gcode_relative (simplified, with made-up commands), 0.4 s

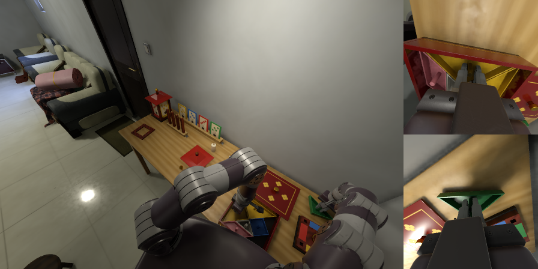R 515 -484 40, 0 0 -100, -60 -80 0, 11. L 328 -55 48, 0 0 -100, 95 -31 0, 19. Base. Camera 18 28 894, 65 27 -71, 38 -92 0

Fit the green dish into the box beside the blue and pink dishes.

T1 G91 G1 X-6.1 Y11.4 Z58.6 A0.0 B-0.1 C2.5 S0.1
T2 G91 G1 X1.1 Y2.8 Z28.9
